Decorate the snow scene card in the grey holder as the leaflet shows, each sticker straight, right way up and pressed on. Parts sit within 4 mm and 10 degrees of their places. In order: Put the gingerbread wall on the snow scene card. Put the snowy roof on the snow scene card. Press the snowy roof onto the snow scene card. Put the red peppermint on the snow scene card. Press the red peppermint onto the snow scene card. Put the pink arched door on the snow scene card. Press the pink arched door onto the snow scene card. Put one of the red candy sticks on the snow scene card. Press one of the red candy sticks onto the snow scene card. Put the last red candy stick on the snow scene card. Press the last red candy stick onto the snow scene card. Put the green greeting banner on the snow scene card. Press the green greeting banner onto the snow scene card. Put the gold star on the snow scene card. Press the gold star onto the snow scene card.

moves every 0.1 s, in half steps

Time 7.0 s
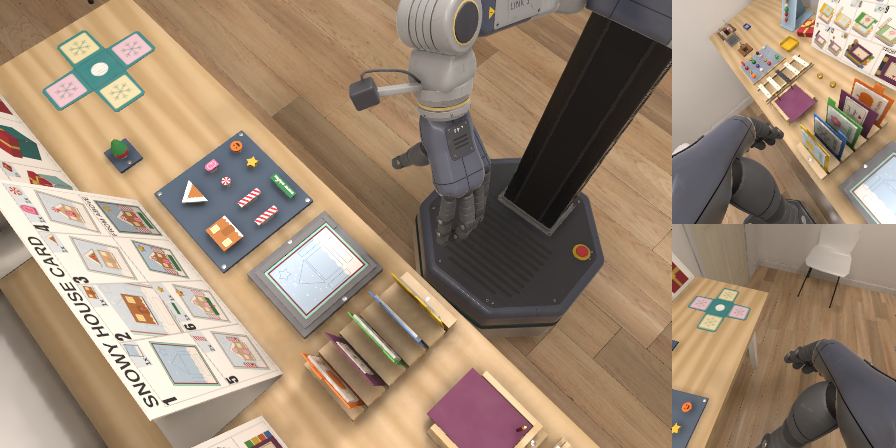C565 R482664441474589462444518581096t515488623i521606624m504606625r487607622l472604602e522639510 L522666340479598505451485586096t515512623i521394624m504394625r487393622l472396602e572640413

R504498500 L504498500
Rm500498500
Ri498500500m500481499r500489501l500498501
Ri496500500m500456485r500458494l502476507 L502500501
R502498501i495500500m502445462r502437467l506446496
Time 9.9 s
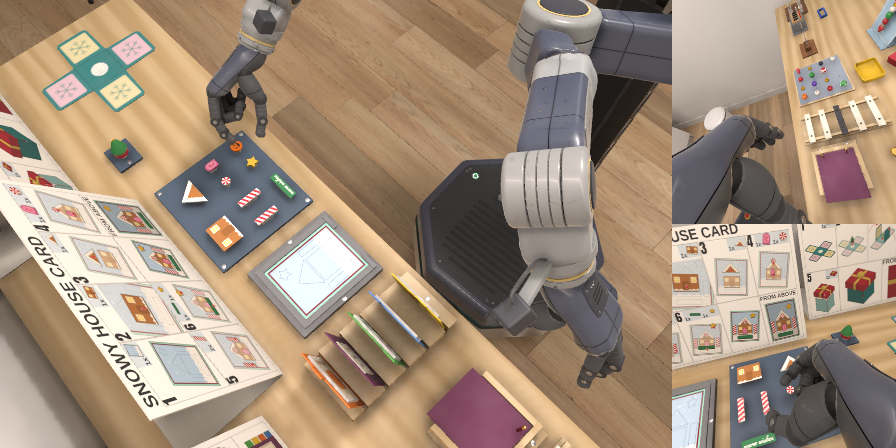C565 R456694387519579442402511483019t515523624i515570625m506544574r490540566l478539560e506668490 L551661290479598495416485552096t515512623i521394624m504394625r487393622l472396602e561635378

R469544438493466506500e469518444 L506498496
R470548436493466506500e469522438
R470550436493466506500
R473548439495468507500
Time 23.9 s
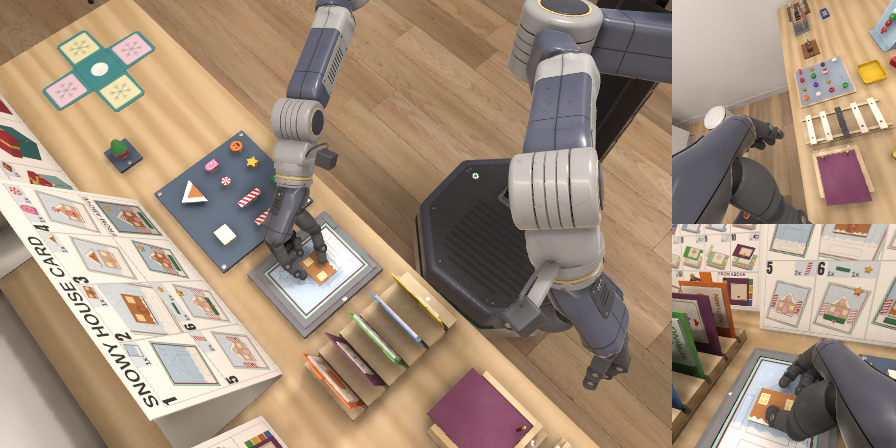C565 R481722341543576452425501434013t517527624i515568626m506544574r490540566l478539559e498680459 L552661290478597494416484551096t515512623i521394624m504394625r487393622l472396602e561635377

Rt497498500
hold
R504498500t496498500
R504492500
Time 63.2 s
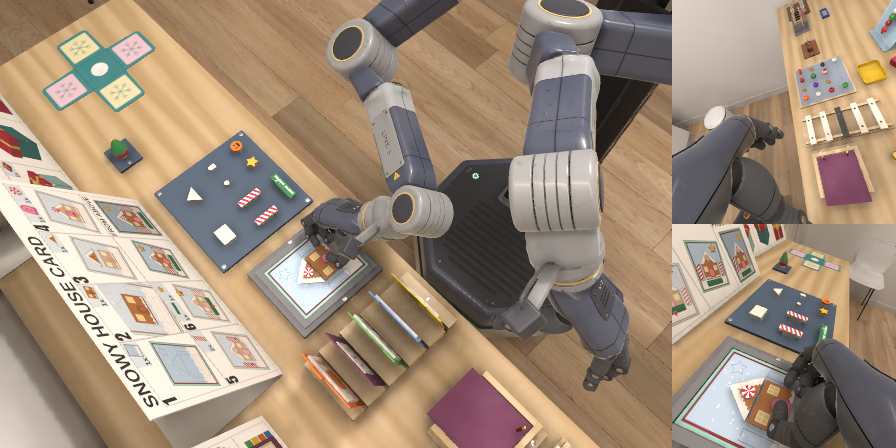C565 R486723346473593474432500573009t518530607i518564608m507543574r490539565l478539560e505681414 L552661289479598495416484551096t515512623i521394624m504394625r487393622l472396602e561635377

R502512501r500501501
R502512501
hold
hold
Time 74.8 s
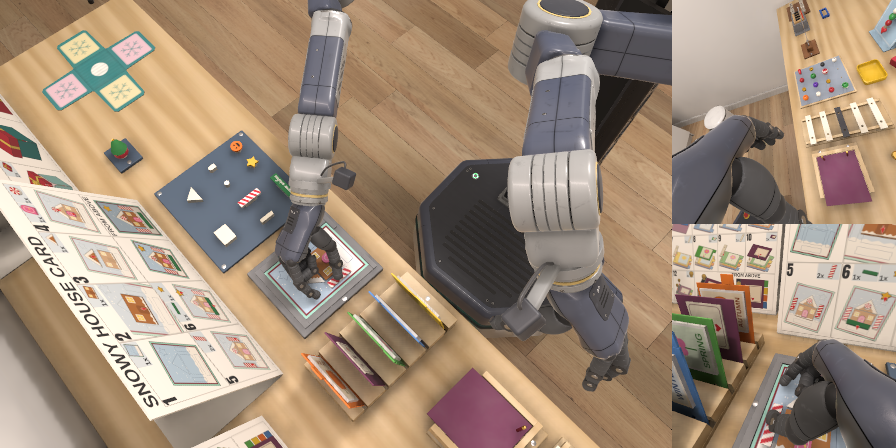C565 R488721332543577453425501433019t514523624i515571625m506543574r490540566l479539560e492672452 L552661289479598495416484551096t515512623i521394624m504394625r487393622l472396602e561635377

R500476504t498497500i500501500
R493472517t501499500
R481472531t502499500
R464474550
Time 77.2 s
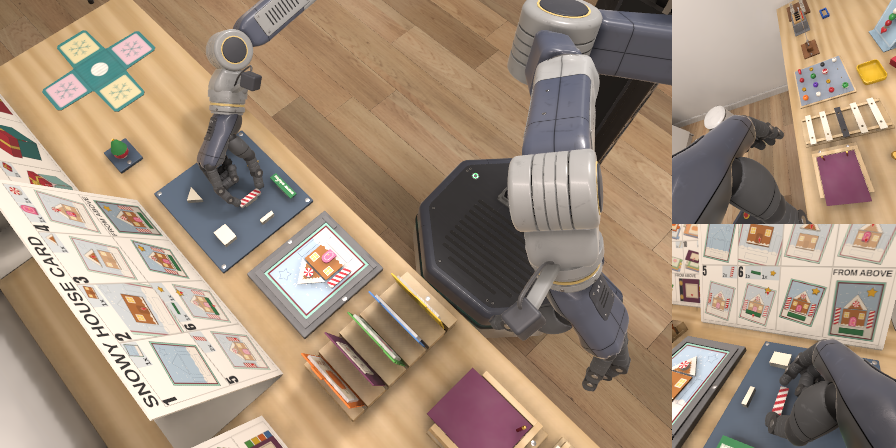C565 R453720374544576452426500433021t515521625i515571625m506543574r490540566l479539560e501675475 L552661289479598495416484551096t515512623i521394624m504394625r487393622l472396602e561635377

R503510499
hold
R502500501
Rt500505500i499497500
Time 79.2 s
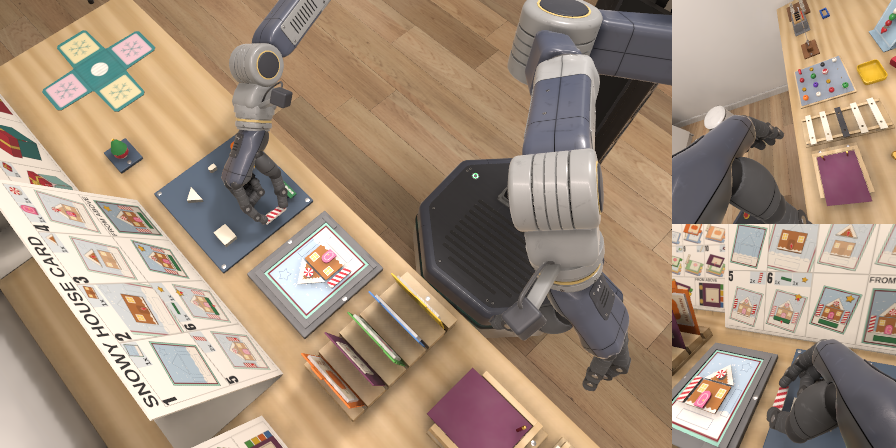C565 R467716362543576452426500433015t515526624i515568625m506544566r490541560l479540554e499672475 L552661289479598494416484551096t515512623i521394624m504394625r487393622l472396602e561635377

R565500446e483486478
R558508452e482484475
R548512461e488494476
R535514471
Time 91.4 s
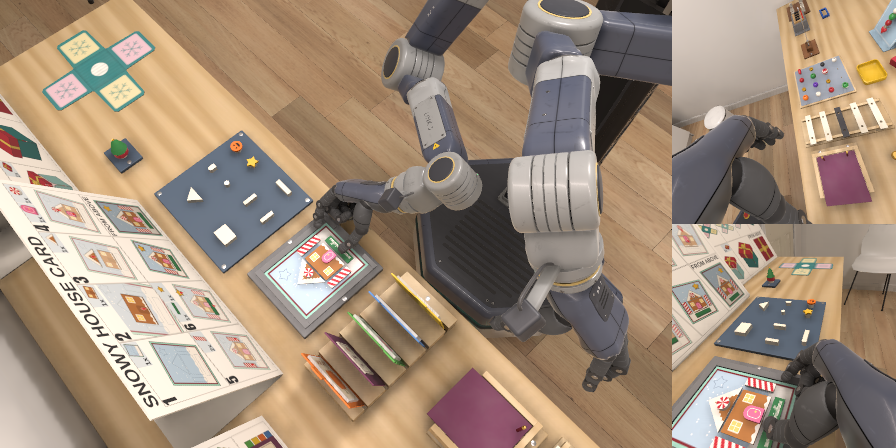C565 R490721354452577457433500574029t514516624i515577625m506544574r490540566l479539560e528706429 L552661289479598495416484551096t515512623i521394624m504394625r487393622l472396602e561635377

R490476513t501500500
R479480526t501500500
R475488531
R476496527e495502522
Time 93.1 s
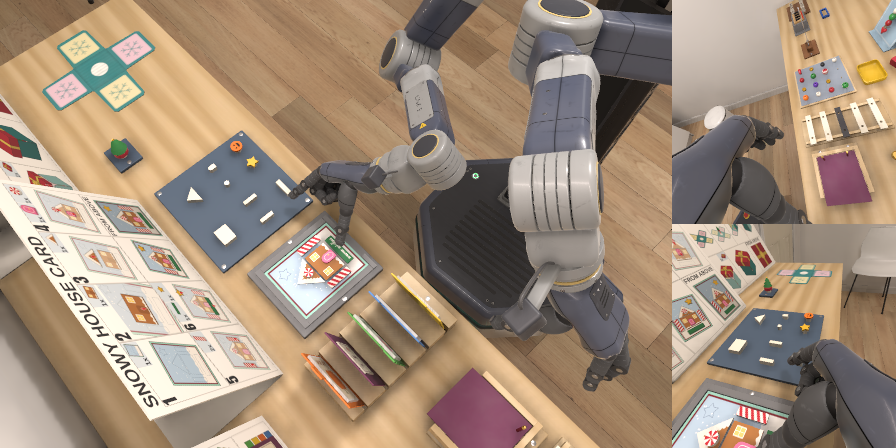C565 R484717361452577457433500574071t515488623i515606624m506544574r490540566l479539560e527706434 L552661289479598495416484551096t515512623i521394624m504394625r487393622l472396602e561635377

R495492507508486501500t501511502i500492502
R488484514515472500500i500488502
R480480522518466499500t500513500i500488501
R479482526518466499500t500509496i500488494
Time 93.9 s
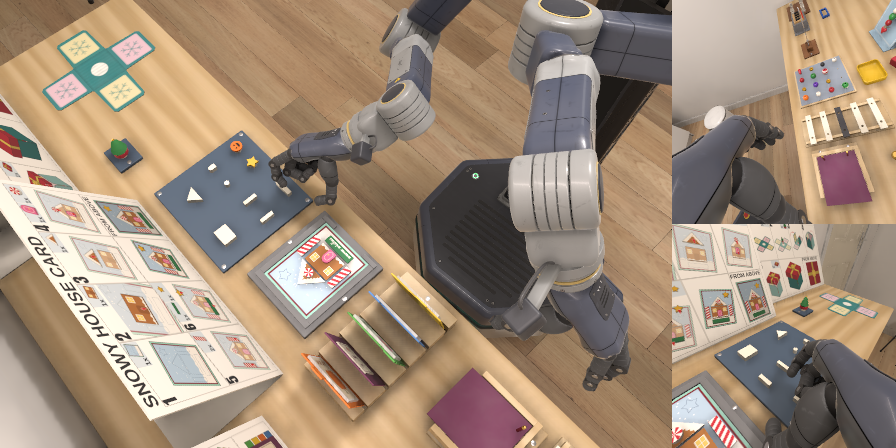C565 R477713369470586459410488541034t516513613i516579611m506544574r490540566l479539560e528708449 L552661289479598495416484551096t515512623i521394624m504394625r487393622l472396602e561635377

R476494527517466500500t501511496i501490498e501498535
R476496527517468500500t501508499i501495500e499496534
R476496527518468499500t501502500i501496500e494492532
R476498527518466499500i500498500e489488532
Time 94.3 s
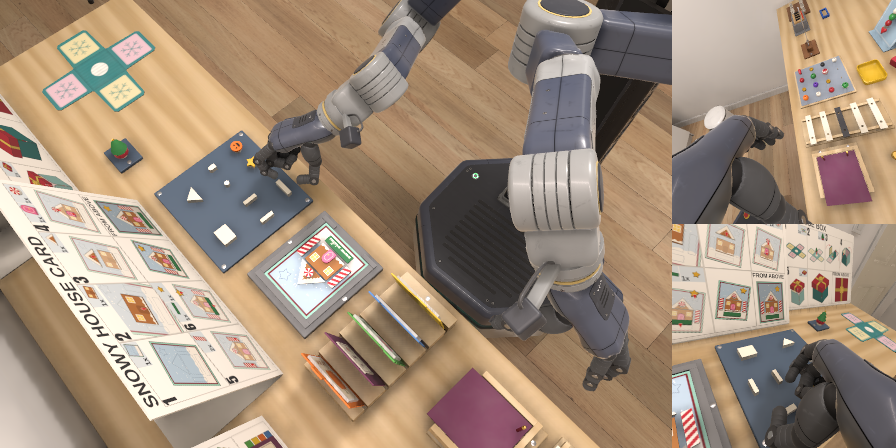C565 R471712375482592465402485512017t517524607i517569608m506544574r490540566l479539560e528707456 L552661289479598495416484551096t515512623i521394624m504394625r487393622l472396602e561635377

R476500527516466498500t500499500e486486535
R476502527516466498500t500502500e482484534
R476504527517466500500t500502499i501497499r500500499l500500499e478482532
R476504527517466500500t500503500i500499500r499500500l500499500e476478531
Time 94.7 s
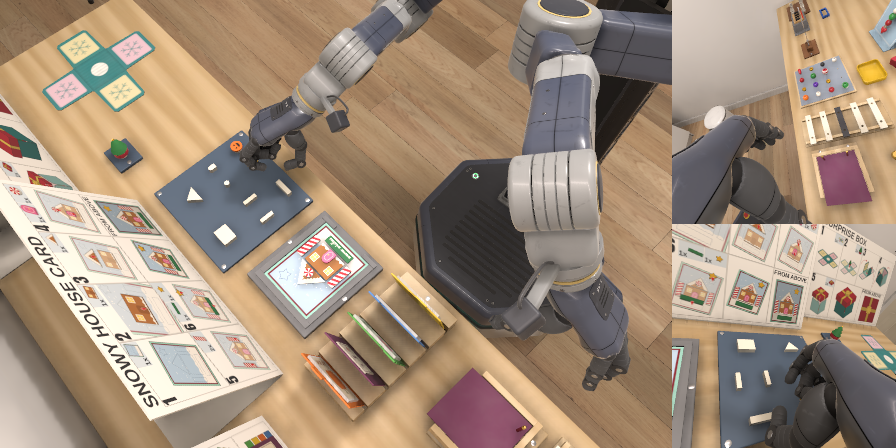C565 R465713382491596474402487485016t517525607i517567608m506544574r490540566l479539560e525703464 L552661290479598495416484551096t515512623i521394624m504394625r487393622l472396602e561635377

R477504525518466499500t500502499i500498499l500500499e475474531
R476506527518466499500t500501500i499501500l501500500e475472529
R478508528517468500500e475472529
R479510526517468500500
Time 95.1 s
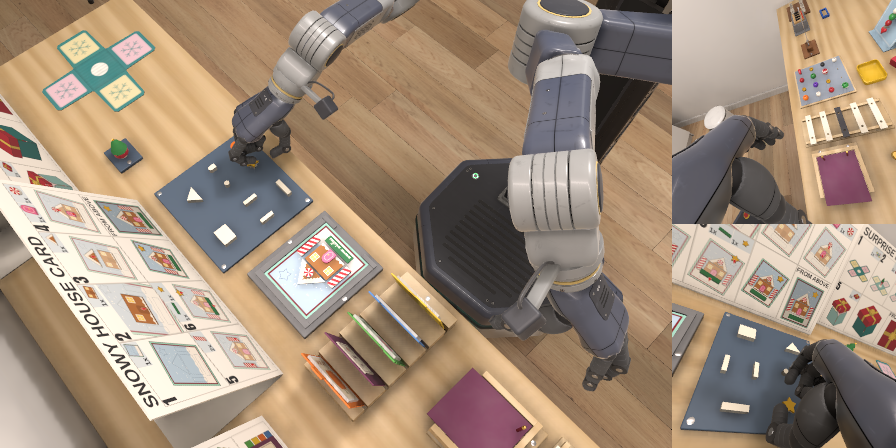C565 R461714387496599484408491462013t517526606i517566607m506544574r490540566l479539559e519698470 L552661289479598495416484551096t515512623i521394624m504394625r487393622l472396602e561635377

R480514522518466499500
R481514520516466498500
R484516517513472499500
R490514513511480500500
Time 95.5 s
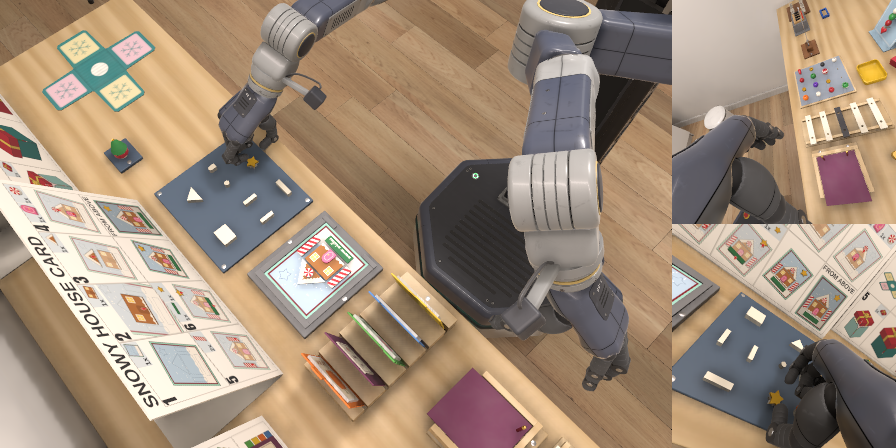C565 R456718392500600496421498439014t517526606i517567607m506544574r490540566l479539559e515692474 L552661290479598494416484551096t515512623i521394624m504394625r487393622l472396602e561635377

R498508506506488500500
hold
hold
hold
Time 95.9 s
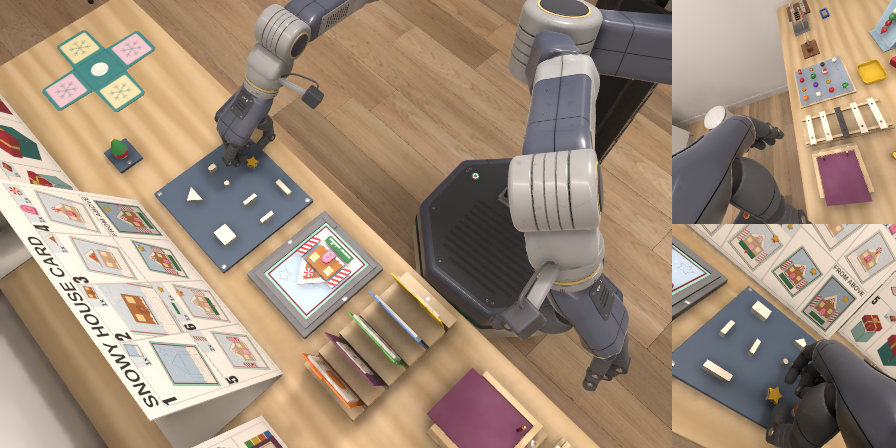C565 R455720394500600500425500433014t517526606i517567607m506544574r490540566l479539559e514691475 L552661289479598494416484551096t515512623i521394624m504394625r487393622l472396602e561635377

R500512496
R495526491
R497526492
R499520497
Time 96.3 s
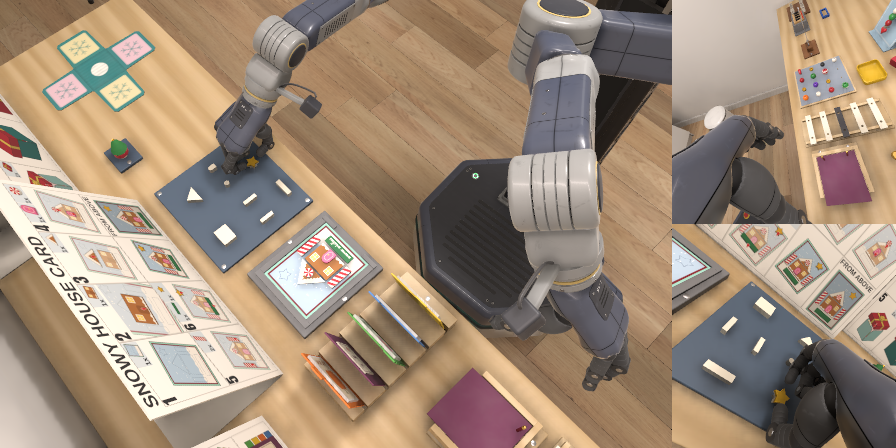C565 R454724392500600500425500433014t517526606i517567607m506544574r490540566l479539559e514692473 L552661289479598494416484551096t515512623i521394624m504394625r487393622l472396602e561635377

R502512501
R502504501
hold
hold
Rt500504500i500496500
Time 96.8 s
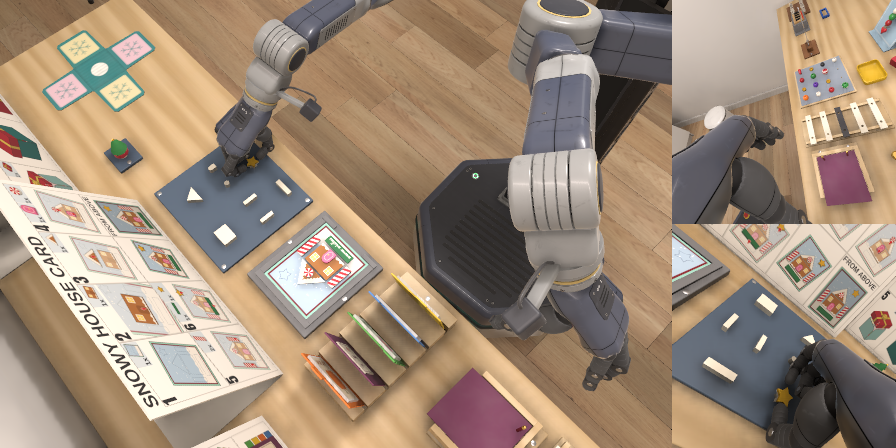C565 R453726392500600500425500433014t517526606i517567607m506544574r490540566l479539559e515693473 L552661290479598494416484551096t515512623i521394624m504394625r487393622l472396602e561635377

Rt500505500
Ri500496500
Ri500495500
Rt500497500
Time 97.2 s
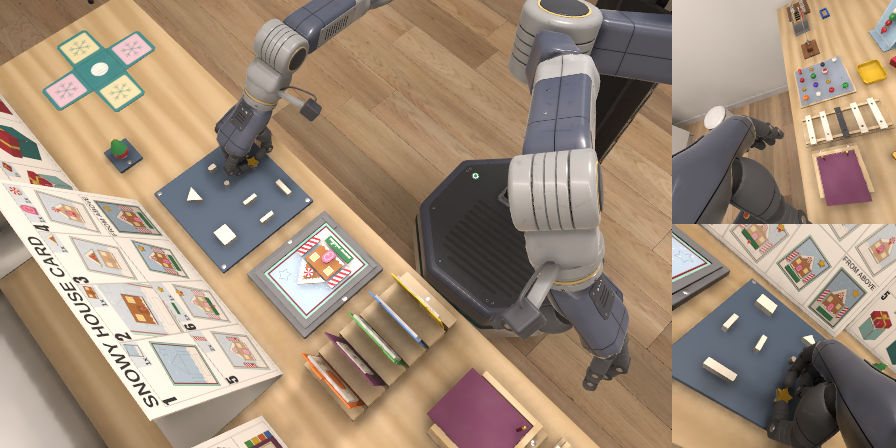C565 R453726392500600500425500434008t517530607i518563608m506543574r490540566l479539559e515693473 L552661290479598494416484551096t515512623i521394624m504394625r487393622l472396602e561635377

Rt500498500i500499500
Rt500501499i500498499m500500499r500500499l500500499
Rt501503499m500500497r500500497l500500497
Rt501504499i501497499
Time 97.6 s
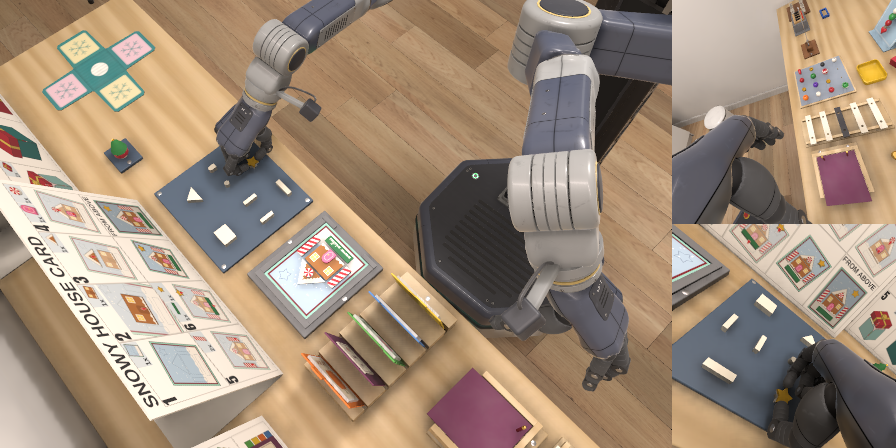C565 R453726392500600500425500434008t517530606i518562608m506544572r490540564l479539558e515693473 L552661289479598494416484551096t515512623i521394624m504394625r487393622l472396602e561635377

Rm500500497r500500497
Rm500500497r500500497l501501498
R504494500m500500497l501501498
R505488498m500500497r500501498l500501498
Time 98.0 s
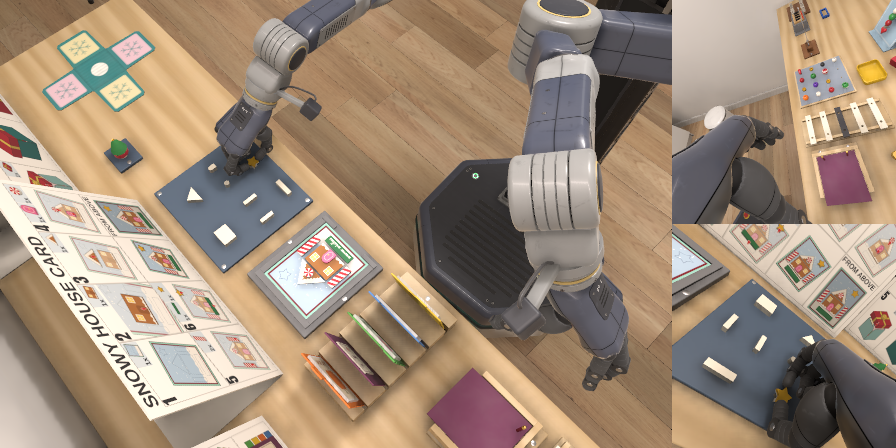C565 R454725392500600500425500434008t518530607i518562608m506544568r490540561l479540555e515693473 L552661290479598494416484551096t515512623i521394624m504394625r487393622l472396602e561635377

R505484487
R509484471e479488487
R518484445i500496498r500501498l500500499e470486473
R527484423e465488453
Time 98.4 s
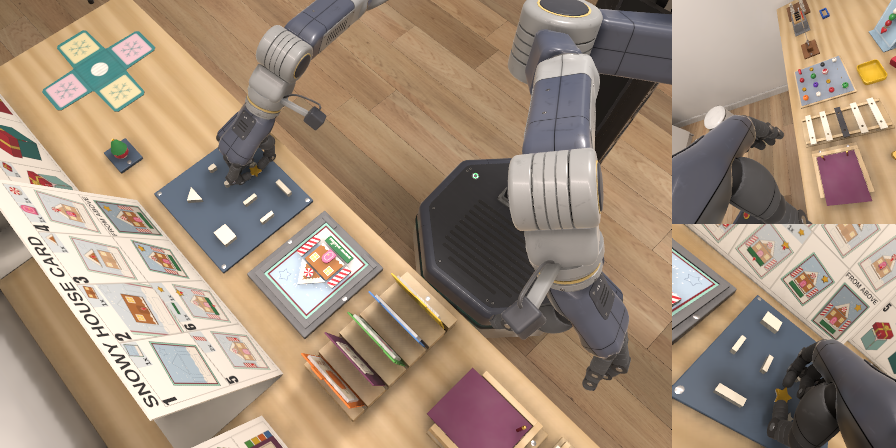C565 R455722385500600500425500433008t518530607i518562608m506544567r490541560l478541554e511691470 L552661290479598494416484551096t515512623i521394624m504394625r487393622l472396602e561635377

R529486412e465488443
R529490412e466488439
R529494412e472488437
R529496412e476486432
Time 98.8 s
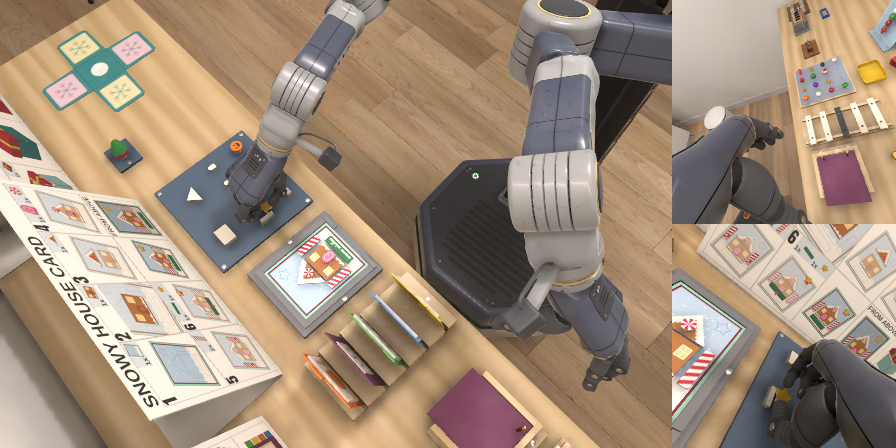C565 R461721366500600500425500434008t518530607i518562608m506544567r490541559l478540553e504688457 L552661289479598494416484551096t515512623i521394624m504394625r487393622l472396602e561635377

R529500412e479486429
R528504414e484486429
R526506420e490486433
R523506427e495486438
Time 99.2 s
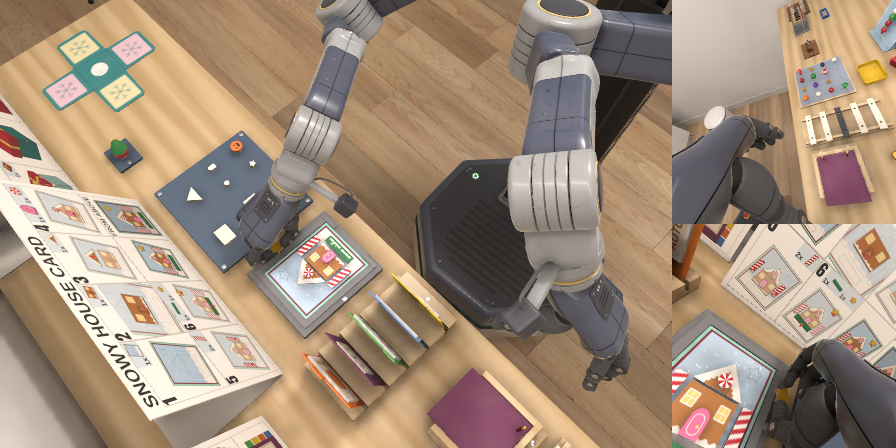C565 R467722347500600501425501434008t518530607i518562608m506544567r490541559l478540553e500685441 L552661289479598494416484551096t515512623i521394624m504394625r487393622l472396602e561635377

R521510442e499492450
R515512458e502496462
R508506480e502498479
R504500495e500498494
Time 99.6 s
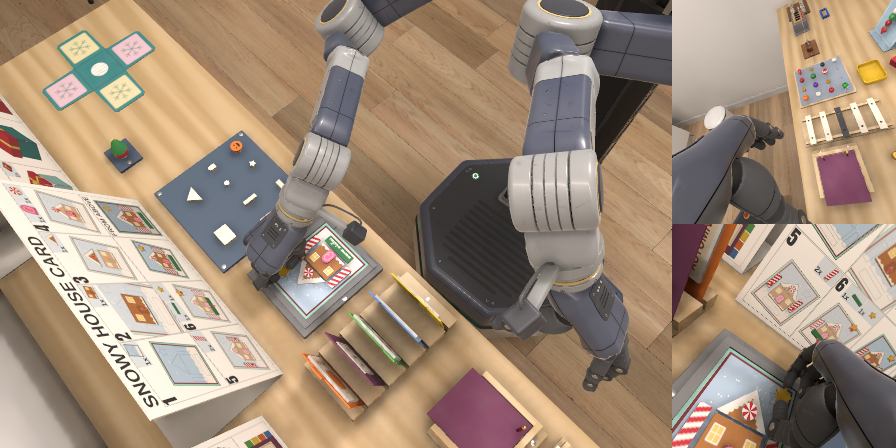C565 R470724338500600501425500434008t518530607i518562608m506544567r490541559l478540553e500684433 L552661289479598494416484551096t515512623i521394624m504394625r487393622l472396602e561635377

hold
hold
R504506500499496502500t499503498i501495498
R504512500t499505497i501493497m500501498r500501499l501501499
R502514501500496500500t499506497r500501498
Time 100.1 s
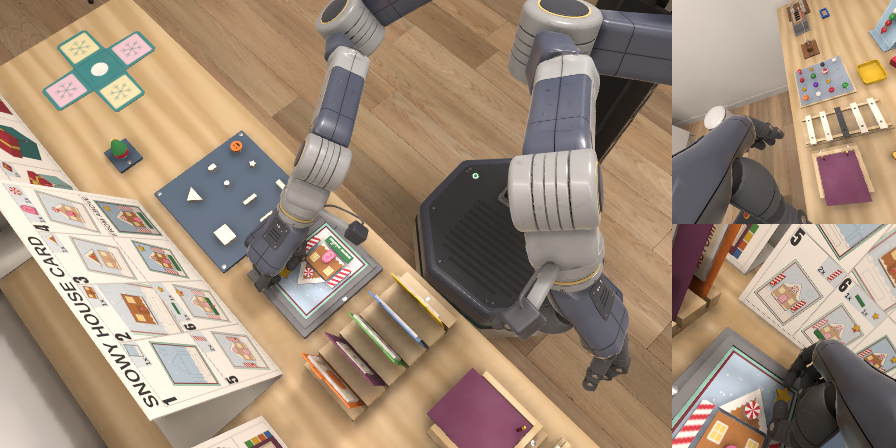C565 R470725338499600500426499432008t517530607i518562608m506544566r490542559l478541553e501684434 L552661289479598495416484551096t515512623i521394624m504394625r487393622l472396602e561635377

R502510501t500505498i501494498m500500498l500500499
R502504501t500502499i500498499m500499501r500499500
Rt501499500i500501500m500499502r500499501l500499501
Rt501497500i500502500
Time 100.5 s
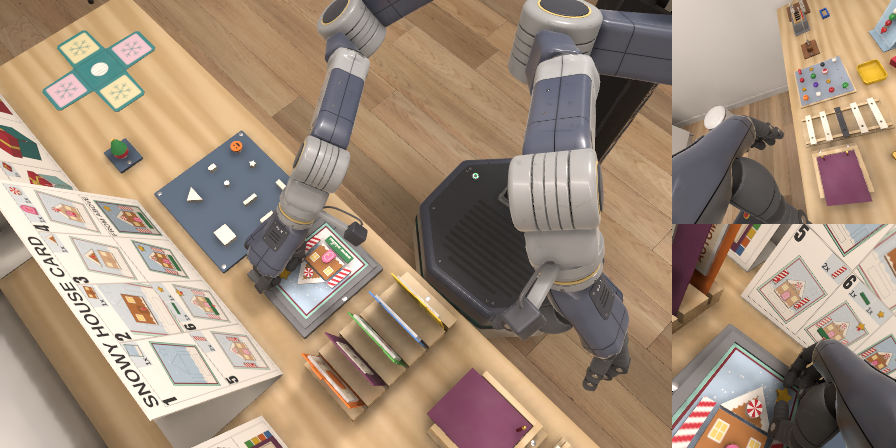C565 R470727338500600500427500431008t517530607i518562608m506543566r490541558l478541552e501685434 L552661290479598494416484551096t515512623i521394624m504394625r487393622l472396602e561635377

Rt501496500i500504500l500500501
Rt500498500m500500501r500500501l500500501
Rm500500504r500500503l500499503
Rm500500505r500500504l501499504
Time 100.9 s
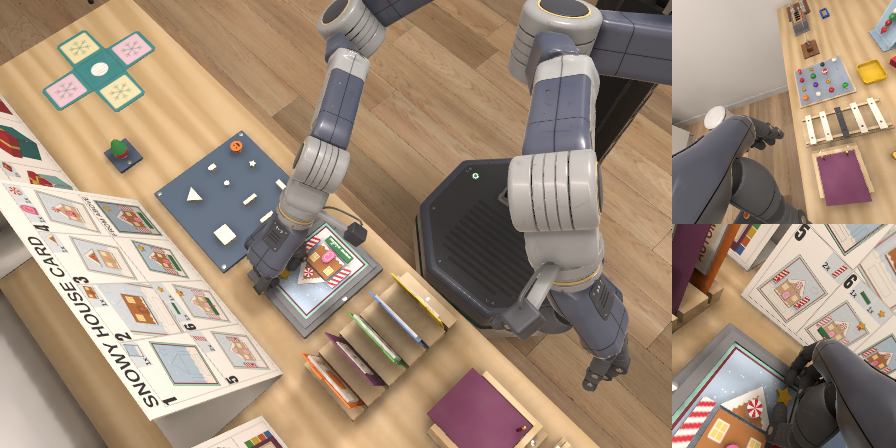C565 R470727338500600500427500431012t518527607i518566608m506543568r490541560l478540554e501685434 L552661289479598495416484551096t515512623i521394624m504394625r487393622l472396602e561635377

R502496501l501499503
R502488501m500500503r500500502
R503480499r500500502l500500502
R494484493m500500502r500500502
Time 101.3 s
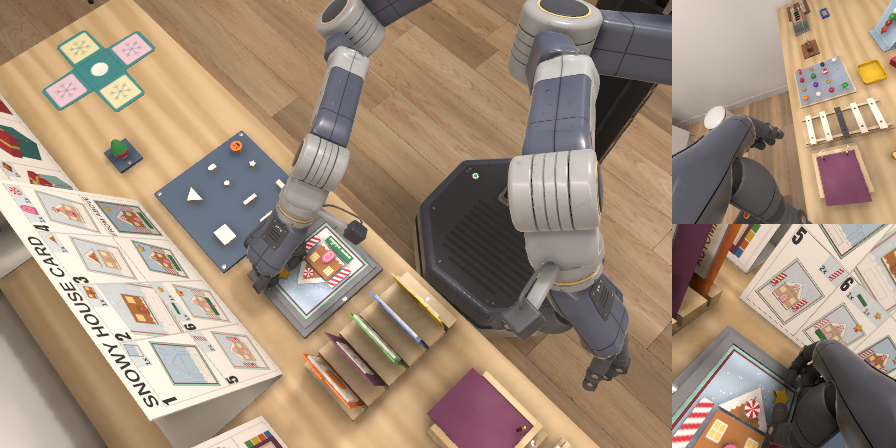C565 R470725338500600500427500431012t517527607i518566608m506543573r490541563l479539558e501684434 L552661289479598495416484551096t515512623i521394624m504394625r487393622l472396602e561635377

R487494490r500500502l500500502
R490504492
R497510497r500499501
R502512501r500499501
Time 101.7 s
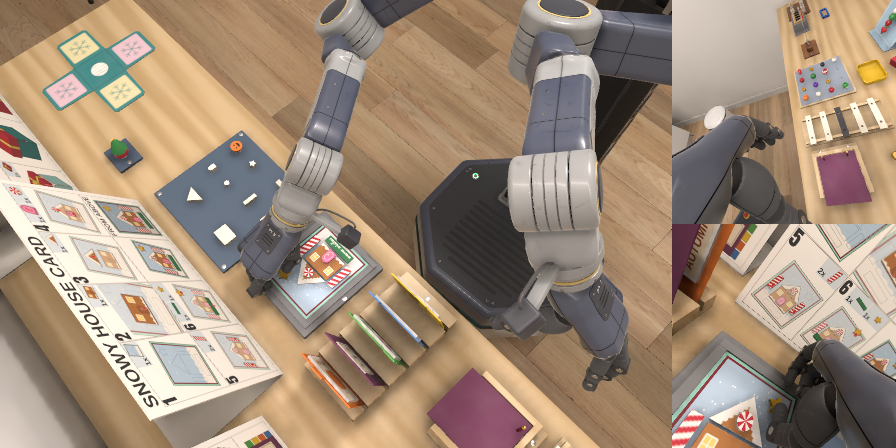C565 R467725336500600500427500431012t517527607i518566608m506543574r490541565l478539559e500683432 L552661289479598495416484551096t515512623i521394624m504394625r487393622l472396602e561635377

R504510502
R504506502
hold
hold
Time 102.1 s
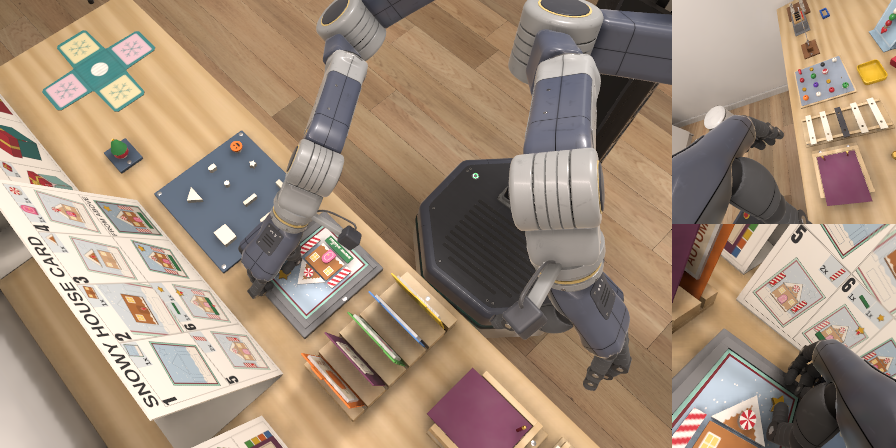C565 R468727336500600500427500431012t517528606i518566608m506543574r490540566l478539560e501684432 L552661290478598494416484551096t515512623i521394624m504394625r487393622l472396602e561635377

R502498501
R502492501
R502484501
R505476504498502499500t499496500i499504499
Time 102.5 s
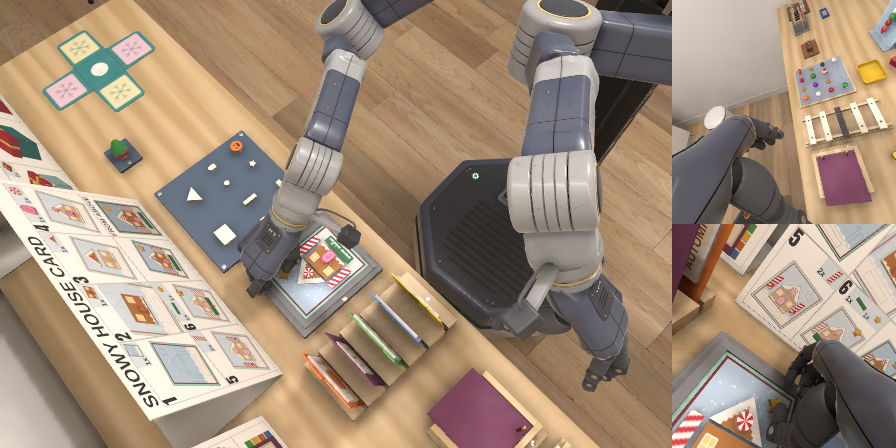C565 R467725336500600500427500432012t517527607i518566608m506543574r490540566l478539560e500683432 L552661289479598495416484551096t515512623i521394624m504394625r487393622l472396602e561635377

R514468512491510496500t498488501i498512499e498502516
R528462522481520492500t497485509i497520512e507516531
R539460531476524490500t499482516i498524518e518530542
R548458537476524490500t499475515i499524514
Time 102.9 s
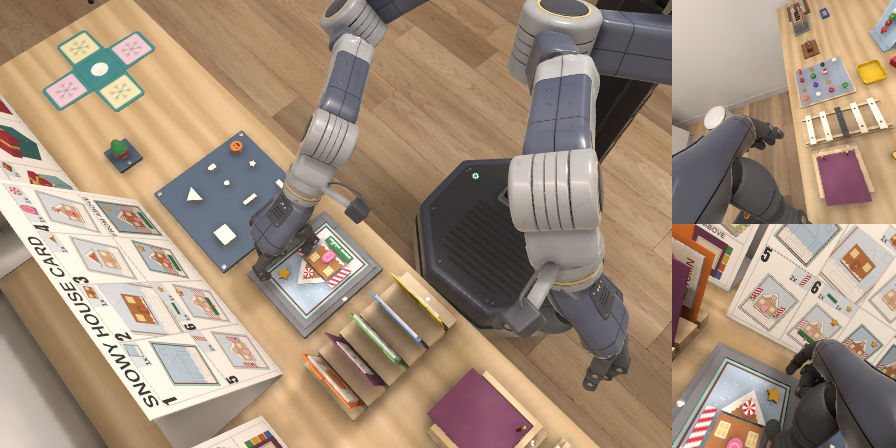C565 R473718340504599488419496441038t515512616i514588620m506543574r490540566l478539560e502687438 L552661289479598495416484551096t515512623i521394624m504394625r487393622l472396602e561635377

R551458538476524490500t501476507i501517504
R551460538476524490500i501509499
R551464538477522488500t500493499
R553466539479522489500e543536528
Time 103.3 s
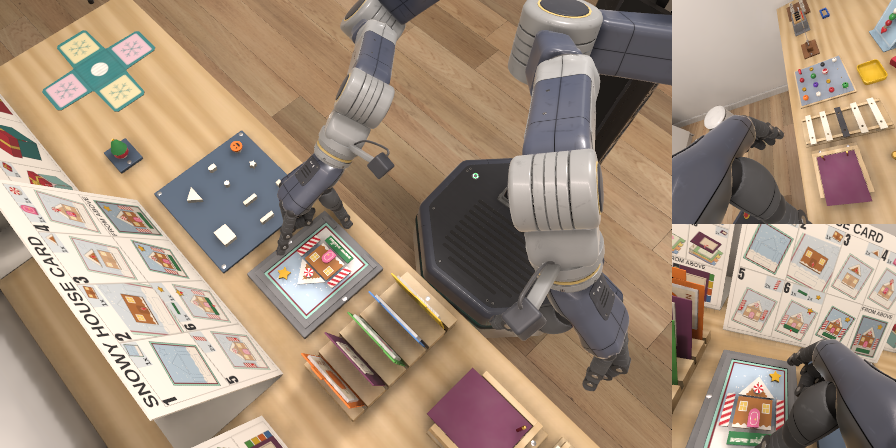C565 R484709348507595468410493458070t516489623i515605624m506543574r490540566l478539560e511696447 L552661290479598495416484551096t515512623i521394624m504394625r487393622l472396602e561635377

R553470539478524491500e548536526
R553472539476524490500
R553476539477522488500
R553478539479522489500
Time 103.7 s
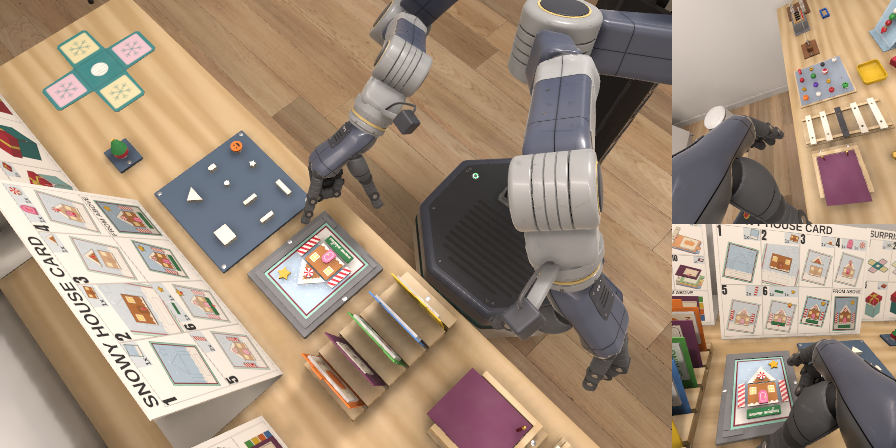C565 R496702357507585448403495478071t515488623i515605624m506543574r490540566l478539560e524705452 L552661290479598495416484551096t515512623i521394624m504394625r487393622l472396602e561635377

R550482536478524491500
R547486532478522491500e597534507
R539494527481518492500
R527498518485514494500
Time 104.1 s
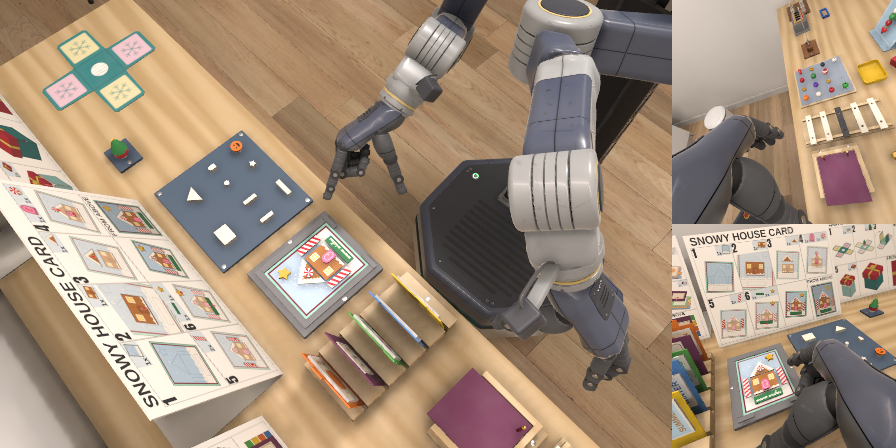C565 R504699363503576435400499494071t515488623i515605624m506543574r490540566l478539560e546713454 L552661290479598495416484551096t515512623i521394624m504394625r487393622l472396602e561635377

R516498509493508497500
hold
R502502501500500500500
hold
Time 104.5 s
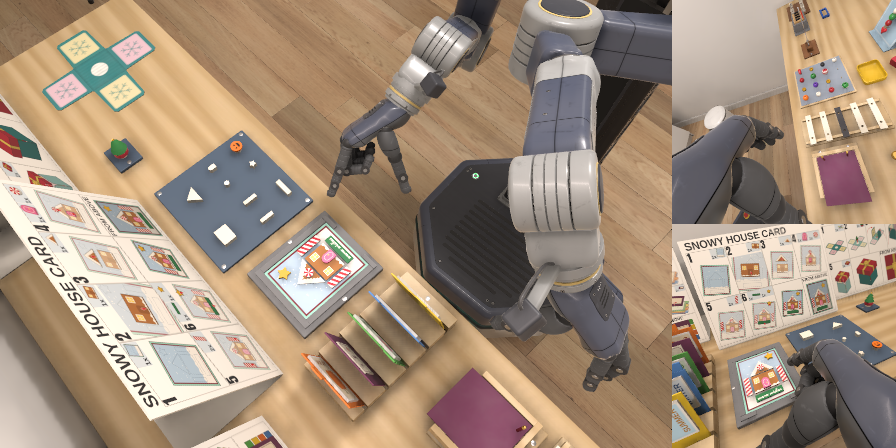C565 R505699363502574433400500497071t515488623i515605624m506543574r490540566l478539560e555714452 L552661289479598495416484551096t515512623i521394624m504394625r487393622l472396602e561635377

hold
R504498502
hold
hold
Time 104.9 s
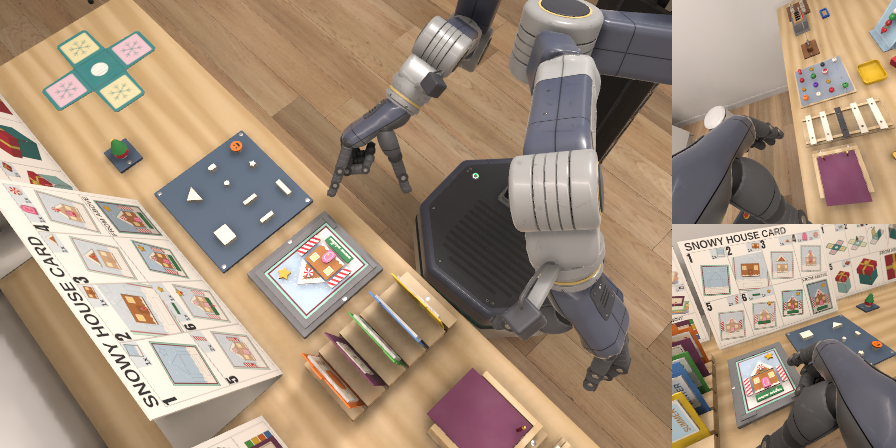C565 R505698363502574433400500497071t515488623i515605624m506543574r490540566l478539560e555714452 L552661289479598495416484551096t515512623i521394624m504394625r487393622l472396602e561635377

hold
hold
hold
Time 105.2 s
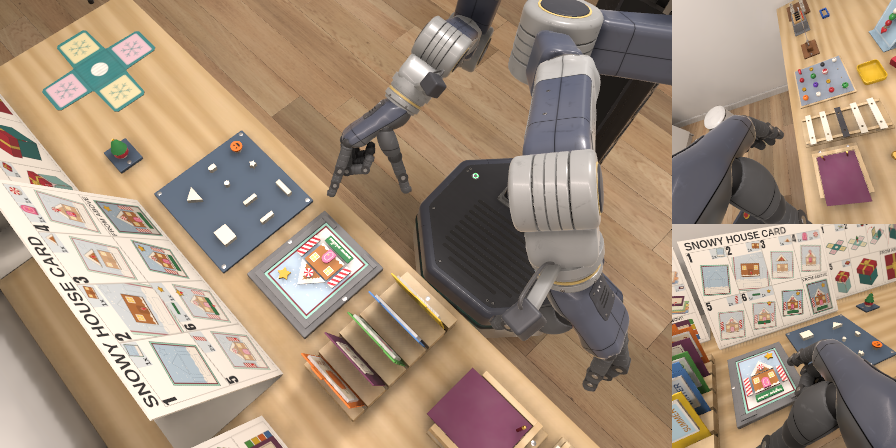C565 R505699363502574433400500497071t515488623i515605624m506543574r490540566l478539560e555714452 L552661289479598495416484551096t515512623i521394624m504394625r487393622l472396602e561635377

hold
hold
hold
hold
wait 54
done
